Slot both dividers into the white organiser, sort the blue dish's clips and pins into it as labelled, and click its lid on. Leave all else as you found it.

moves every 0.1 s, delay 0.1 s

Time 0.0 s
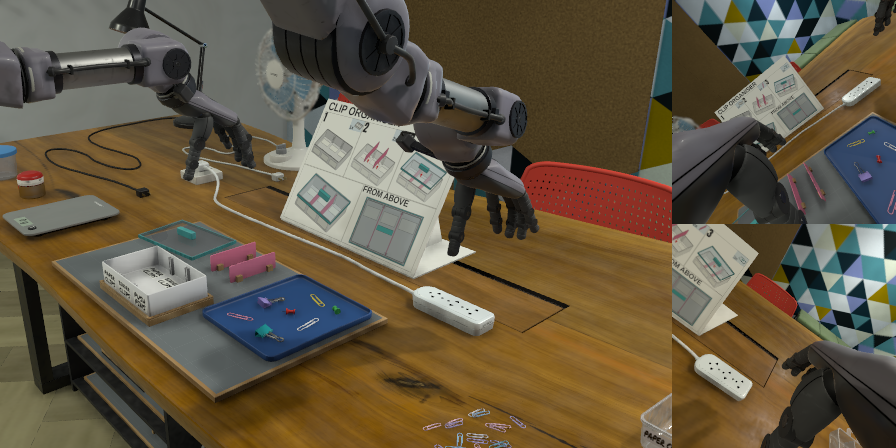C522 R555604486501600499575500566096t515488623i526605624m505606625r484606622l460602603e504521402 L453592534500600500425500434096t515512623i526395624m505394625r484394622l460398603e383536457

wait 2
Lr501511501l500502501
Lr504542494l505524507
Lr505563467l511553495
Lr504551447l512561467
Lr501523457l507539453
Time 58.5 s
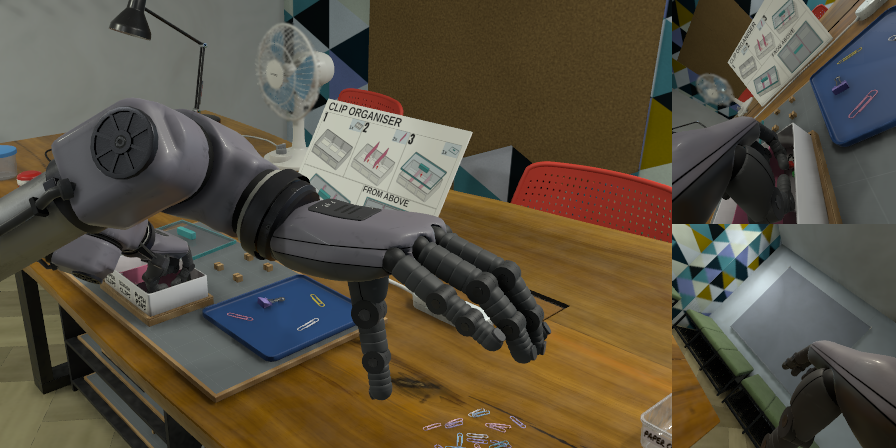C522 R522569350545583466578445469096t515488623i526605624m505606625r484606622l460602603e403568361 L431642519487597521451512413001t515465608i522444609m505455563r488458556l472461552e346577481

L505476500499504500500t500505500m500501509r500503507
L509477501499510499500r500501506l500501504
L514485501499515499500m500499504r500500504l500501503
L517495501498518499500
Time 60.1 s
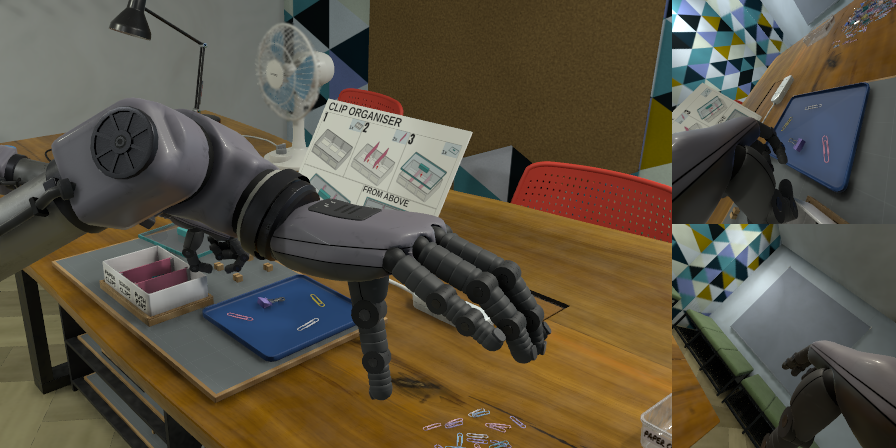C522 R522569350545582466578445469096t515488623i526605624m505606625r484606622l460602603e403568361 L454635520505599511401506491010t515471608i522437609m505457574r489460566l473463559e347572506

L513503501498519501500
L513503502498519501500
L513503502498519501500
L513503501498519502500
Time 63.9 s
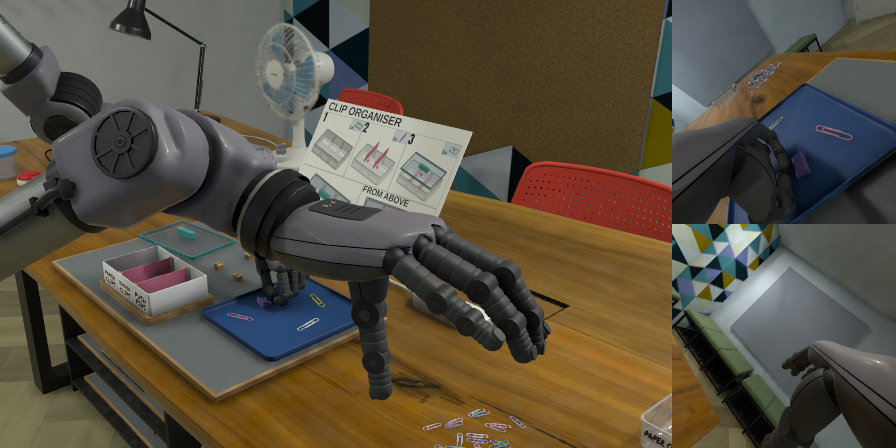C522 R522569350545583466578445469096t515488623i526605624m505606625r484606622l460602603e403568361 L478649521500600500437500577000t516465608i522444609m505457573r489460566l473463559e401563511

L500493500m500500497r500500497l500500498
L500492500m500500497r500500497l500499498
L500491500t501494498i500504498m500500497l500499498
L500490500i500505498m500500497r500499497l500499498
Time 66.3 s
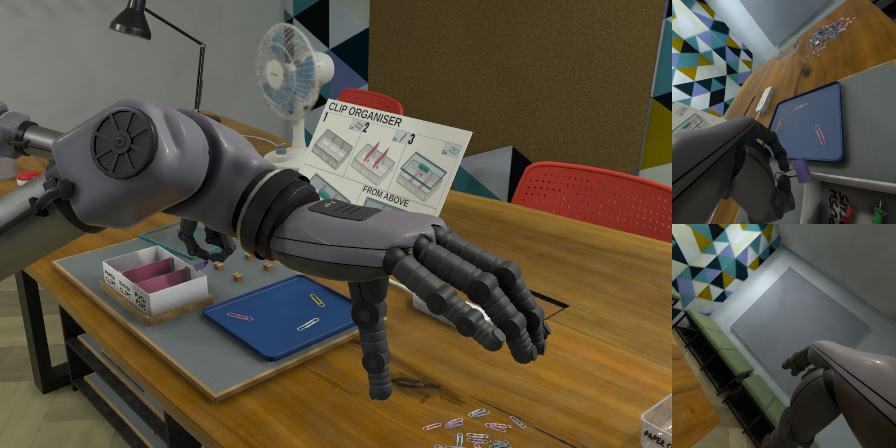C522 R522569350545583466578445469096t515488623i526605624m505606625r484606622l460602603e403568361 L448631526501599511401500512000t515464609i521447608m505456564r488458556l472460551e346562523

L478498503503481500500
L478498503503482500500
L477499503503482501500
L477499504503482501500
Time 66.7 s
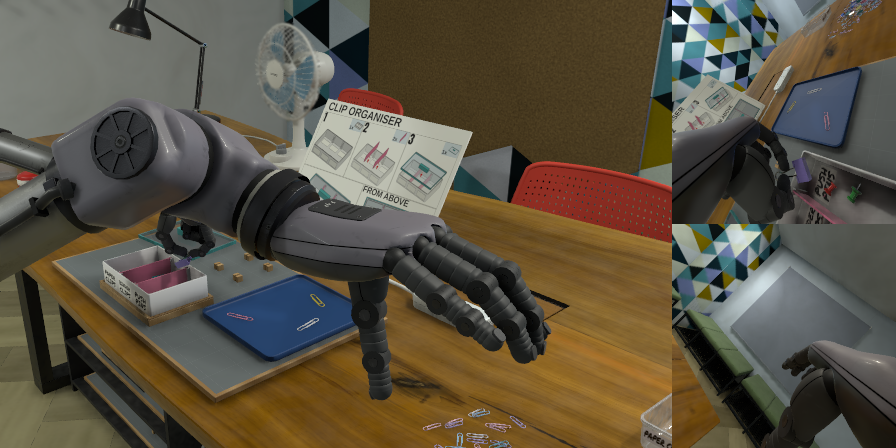C522 R522569350545583466578445469096t515488623i526605624m505606625r484606622l460602603e403568361 L439630527498599514401500487000t514464609i521447609m505455563r488457556l472460551e337562519

L475500504503481501500
L473501504503482501500
L471506504502483501500
L472513504502485501500
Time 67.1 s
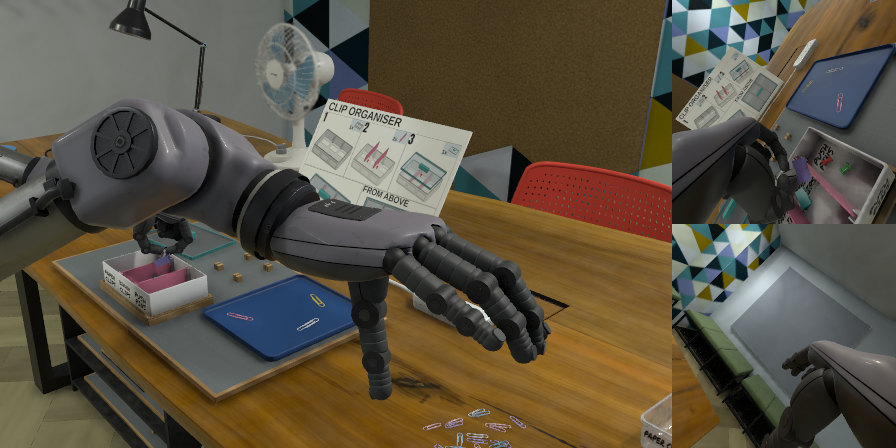C522 R522569350545583466578445469096t515488623i526605624m505606625r484606622l460602603e403568361 L427630529492598517409500458000t514464609i521447609m505455563r488457556l472460551e330561514

L482520503501491501500
L494524500
L501521500
L501516500
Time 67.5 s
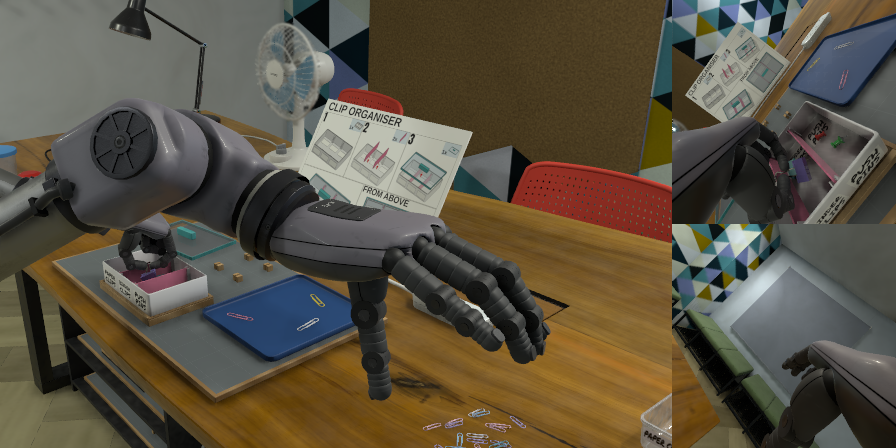C522 R522569350545583466578445469096t515488623i526605624m505606625r484606622l460602603e403568361 L420639530489598517415500448000t514464609i521447609m505455563r488457556l472460551e327563508

L500508500501500500500
hold
hold
L500500500t503491494
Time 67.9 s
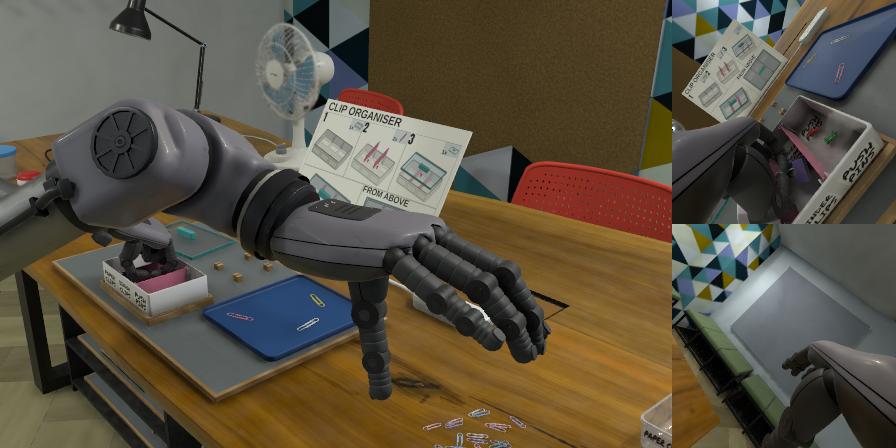C522 R522569350545582466578445469096t515488623i526605624m505606625r484606622l460602603e403568361 L420642530489598518415500448000t514464609i521446609m505455563r488457556l472460551e328565505

Lt502493496i500503499
L500501500t501498499i500501500
Lt500501500i500499500
hold
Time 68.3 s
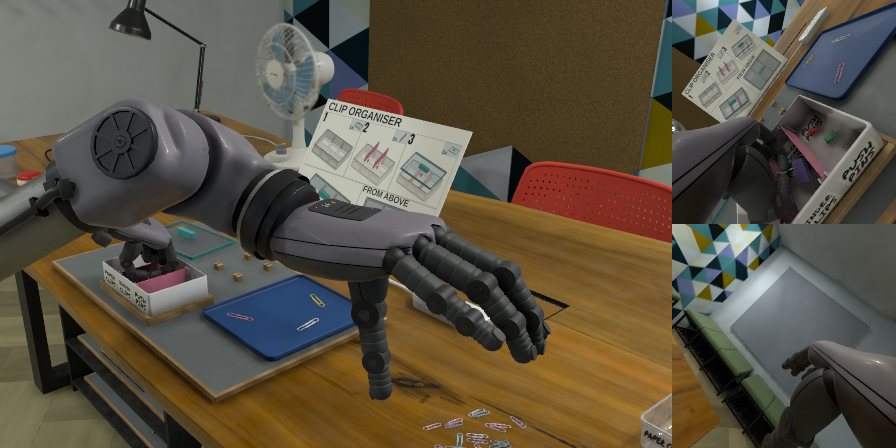C522 R522569350545583466578445469096t515488623i526605624m505606625r484606622l460602603e403568361 L420642530489598518415500448000t515464609i521446609m505455563r488457556l472460551e328565505

L500499500t500501500i500499500
L500498500t500502500i500499500
L500497501t500503500i500497500
L500491500t500506500i501492500m500501503r500501503l500501502
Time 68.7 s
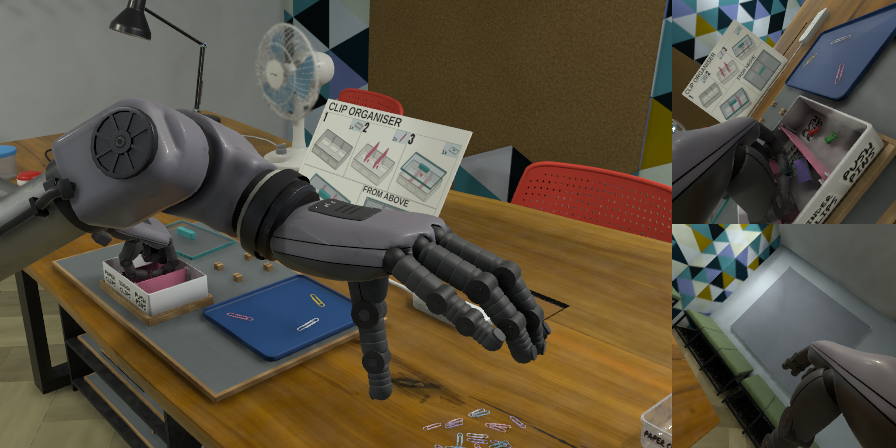C522 R522569350545583466578445469096t515488623i526605624m505606625r484606622l460602603e403568361 L420642530489598518415500448002t515466609i522445609m505455563r488457556l472460551e328565505

L501483500t501506499i501492500m500502507r500502506l501502505
L508478497499502500500t501504499m500502507r500502507l501502506
L518477493499505500500t500501499m500501507r500502506l500501505
L531486489498510499500t500499500m500500505r500501505l500500504
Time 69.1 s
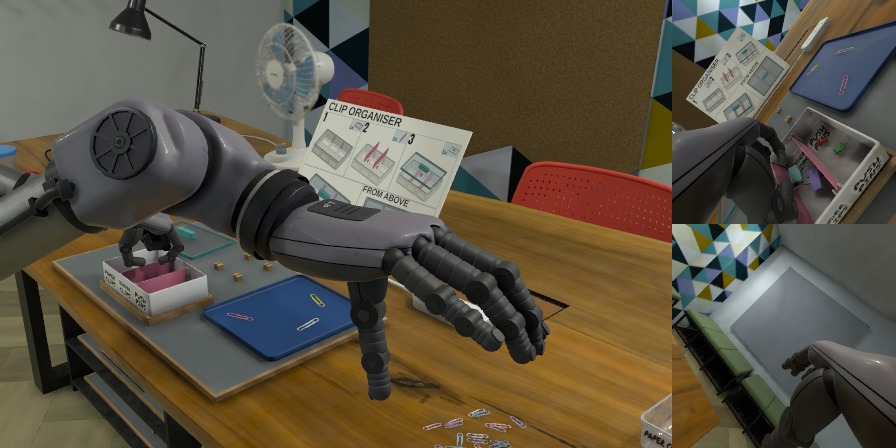C522 R522569350545583466578445469096t515488623i526605624m505606625r484606622l460602603e403568361 L423634529490598518413500450010t515472608i522437609m505457569r489459562l473462556e328563508

L541497485497515499500l500500502
L543502484497517499500
L540503484497517499500m500500501
L536504486496517499500
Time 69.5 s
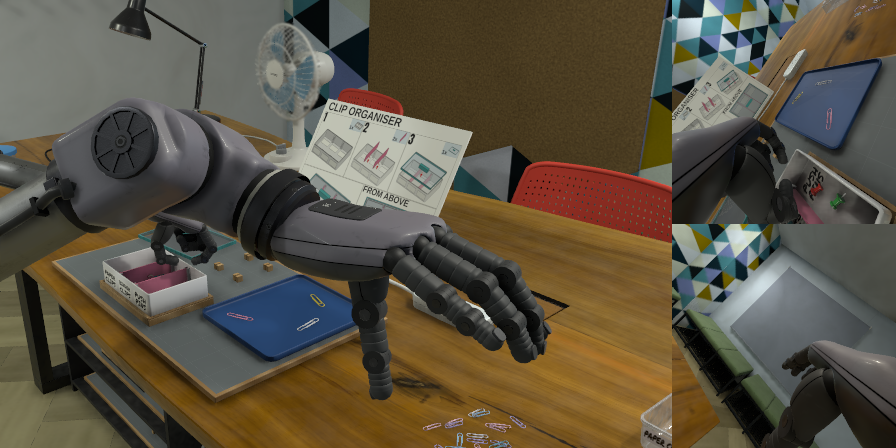C522 R522569350545582466577445469096t515488623i526605624m505606625r484606622l460602603e403568361 L440632523495599516404500470009t515471608i522437609m505457573r489460566l473462559e337568507

L534505488496517499500
L534505489496518499500
L534505488496518499500
L533505488497517499500
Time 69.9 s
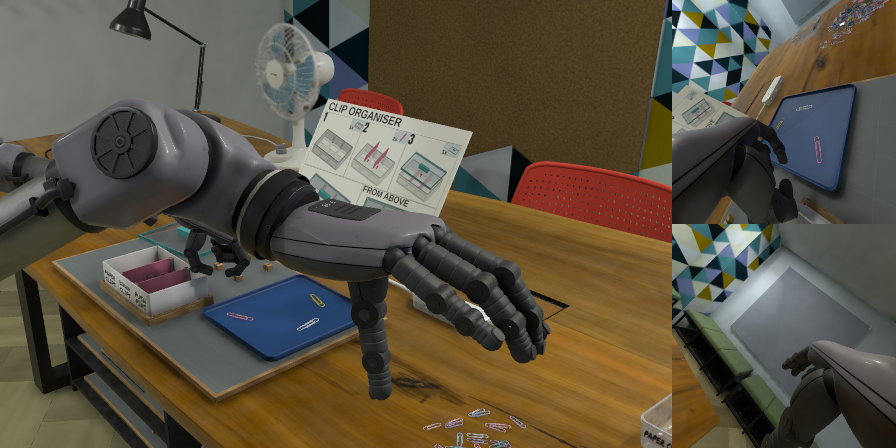C522 R522569350545582466577445469096t515488623i526605624m505606625r484606622l460602603e403568361 L455635517499599511400500497009t515471608i522437609m505457574r489460566l473462559e350572505

L533505487497517500500
L535505487496518501500
L536506488496517501500
L538506487497517500500
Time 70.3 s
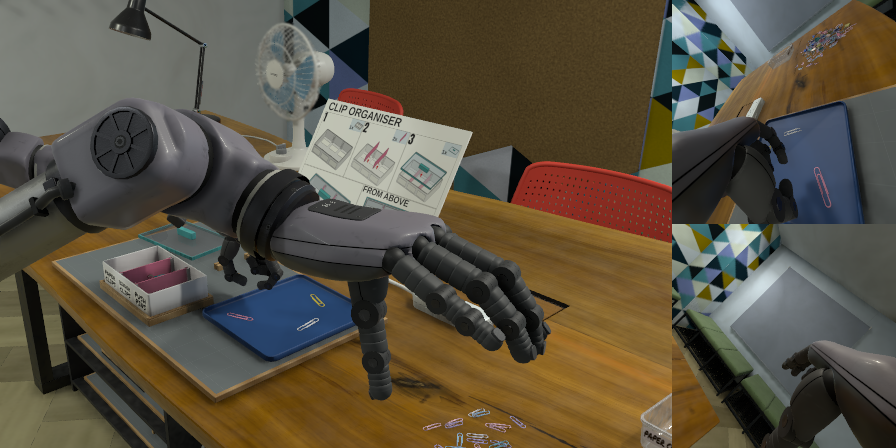C522 R522569350545582466577445469096t515488623i526605624m505606625r484606622l460602603e403568361 L470637511501600505403499523009t515471608i522437609m505457574r489460566l473462559e366574504

L537505486497516501500
L534504487497513501500
L531503489498511500500
L524502491499508500500
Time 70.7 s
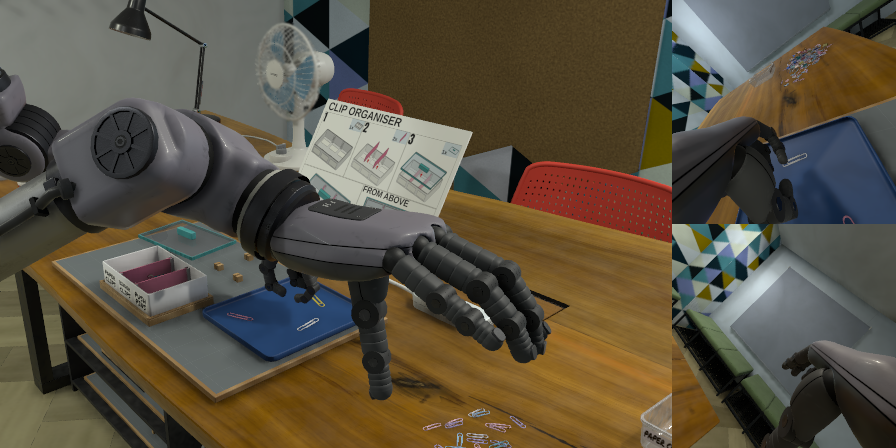C522 R522569350545582466577445469096t515488623i526605624m505606625r484606622l460602603e403568361 L486640505500600501410500544009t515471608i522436609m505457574r489460566l473462559e387573501

L518501493499505501500
L510501496
L503500499
hold
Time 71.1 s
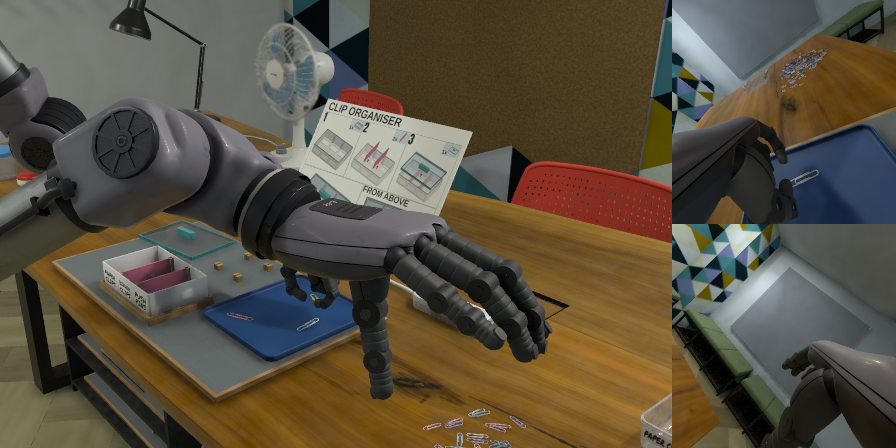C522 R522569350545582466577445469096t515488623i526605624m505606625r484606622l460602603e403568361 L493640503500600500413500550009t515471608i522436609m505457574r489460566l473462559e398569498

hold
L499507498
L497514496
L497516496
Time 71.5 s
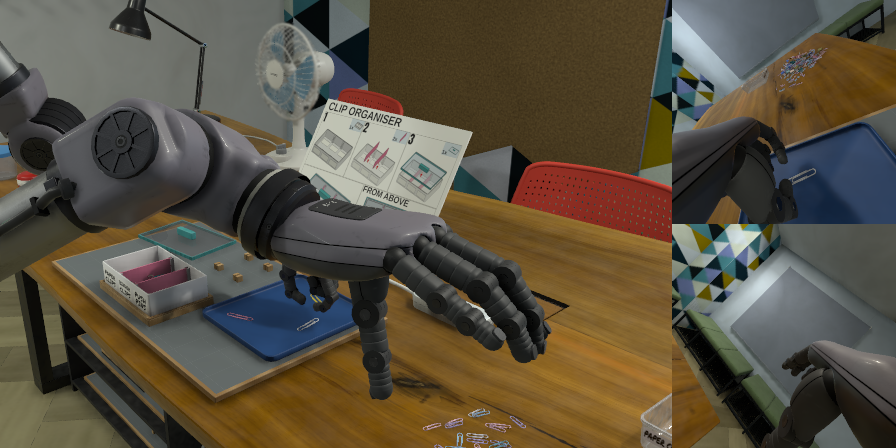C522 R522569350545582466578445469096t515488623i526605624m505606625r484606622l460602603e403568361 L492642502500600500413500550009t515471608i522436609m505457574r489460566l473462559e398570497

L498516498
L499513500
L500509500
L500505500
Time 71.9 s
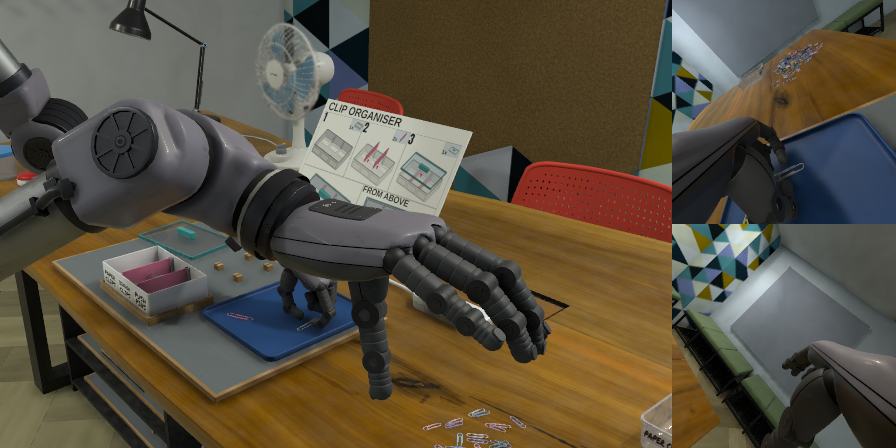C522 R522569350545582466577445469096t515488623i526605624m505606625r484606622l460602603e403568361 L492648501500600500413500550009t515471608i522436609m505457574r489460566l473462559e400569495

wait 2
Lt500499500i500501500
Lt500496500i500504500
hold
Li500504500
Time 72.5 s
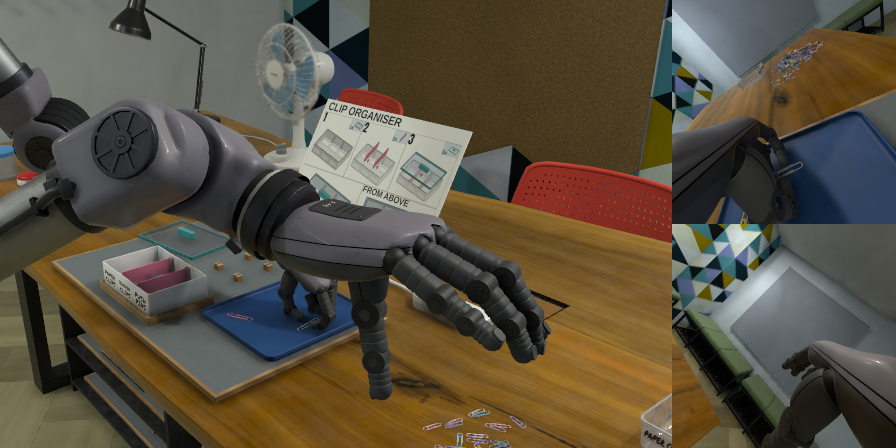C522 R522569350545583466578445469096t515488623i526605624m505606625r484606622l460602603e403568361 L492649501500600500413500550006t516468608i522439609m505457574r489460566l473462559e401569495

Lt500498500i500504500
Lt500498501i500504501
Lt500498501i500504501
Lt500497500i500504500
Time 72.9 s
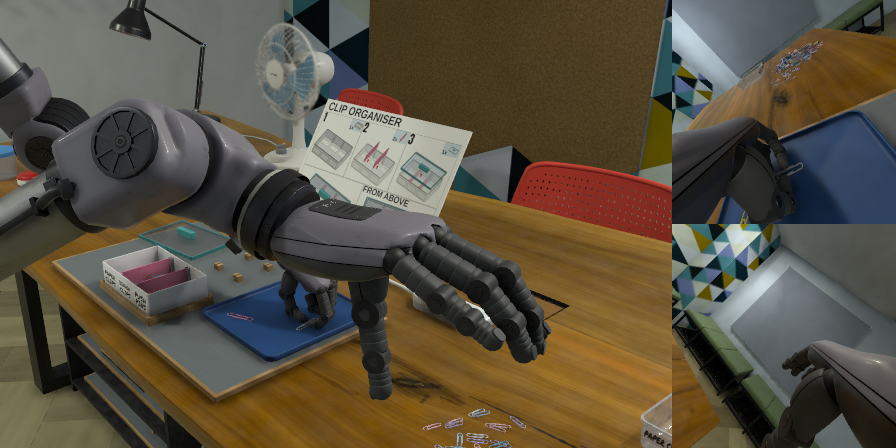C522 R522569350545583466578445469096t515488623i526605624m505606625r484606622l460602603e403568361 L492649501500600500413500550000t516466608i522444609m505457574r489460566l473462559e401569495

Lt500496500i500505500
Lt500501500i500501500
Lt500498499i500503498m500500499
Lt501495497i500505496m500500497r500500497l500500498
L499501500t501493497i500506496
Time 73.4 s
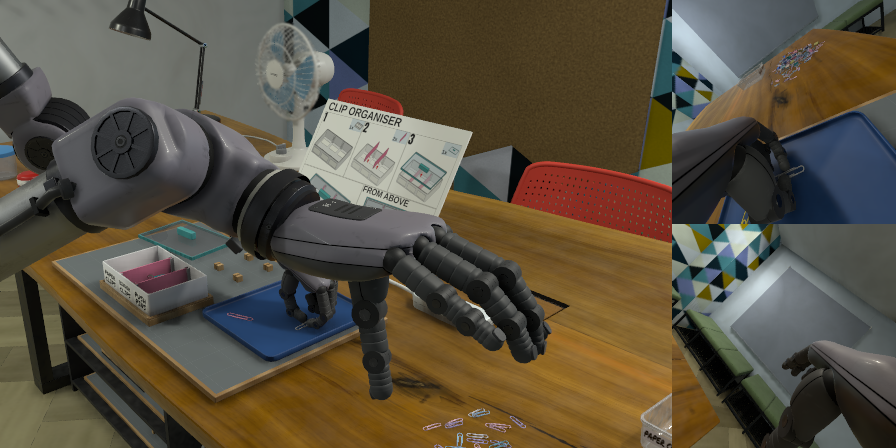C522 R522569350545582466578445469096t515488623i526605624m505606625r484606622l460602603e403568361 L492649501500600500413500550000t516465608i521446610m505457574r489460566l473462559e401569495

L499497500m500500497r500500497l500500497
L499493500i500507496m500500497r500500497
L500491500m500500497l500500498
L500491500m500500497r500500497l500500498
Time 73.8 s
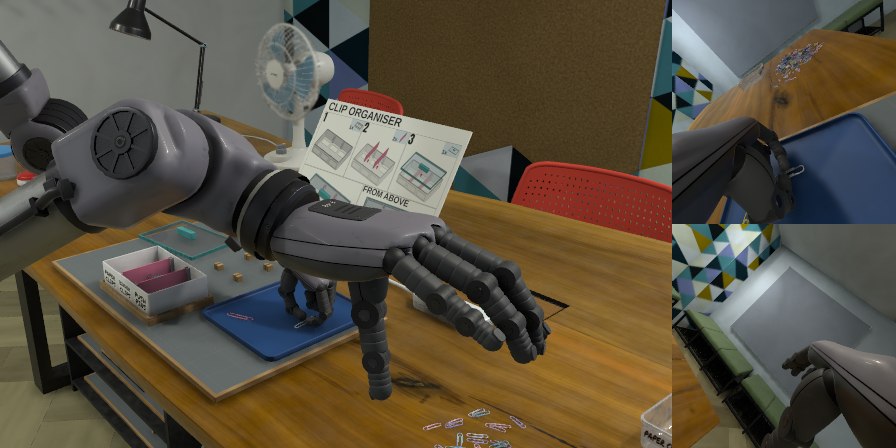C522 R522569350545583466578445469096t515488623i526605624m505606625r484606622l460602603e403568361 L492648501500600500413500550000t516465608i521446610m505457570r489460562l473462556e400569496

L500490500
L500490500m500500497r500499497l500499498
L500493500
Lm500500497r500499498l500499498
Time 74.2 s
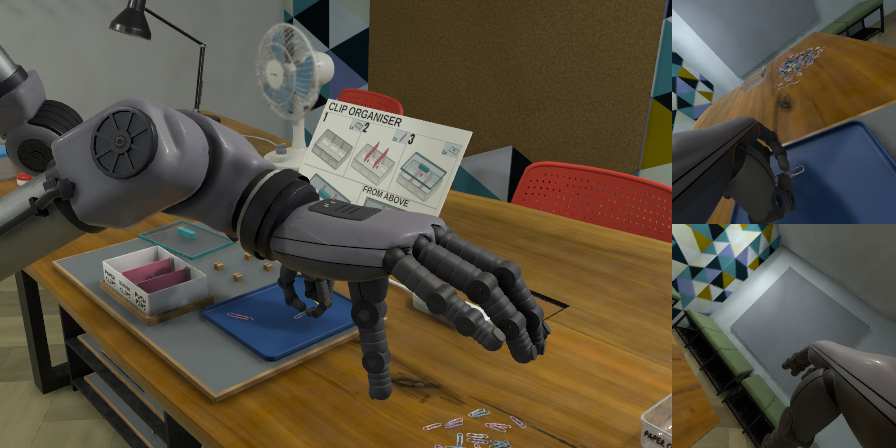C522 R522569350545583466578445469096t515488623i526605624m505606625r484606622l460602603e403568361 L492643501500600500413500550000t515465609i521446610m505457567r489460559l473462554e398570496

L500500500500500500500
Lm500499498r500499499l500499498
hold
hold
L495493502500499500500
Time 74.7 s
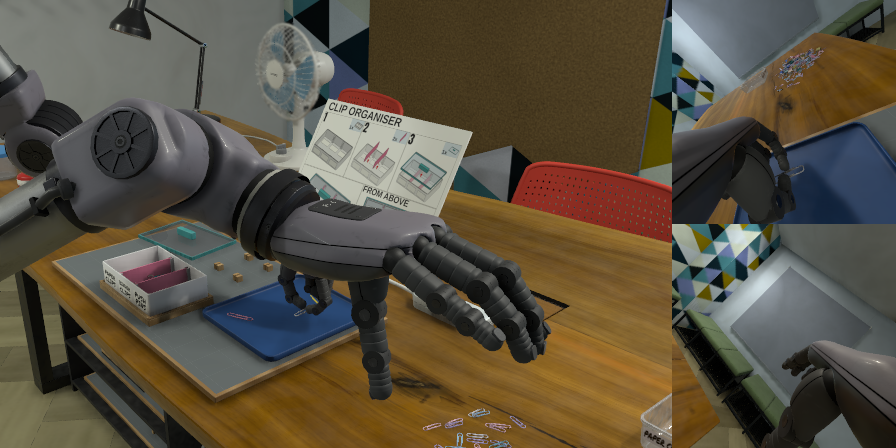C522 R522569350545583466578445469096t515488623i526605624m505606625r484606622l460602603e403568361 L492643501500600500413500550000t515465609i521446610m505456563r488458557l472460551e397570497

L489487505500497499500
L479486511500494498500
L469488517500490498500
L461489521500487497500
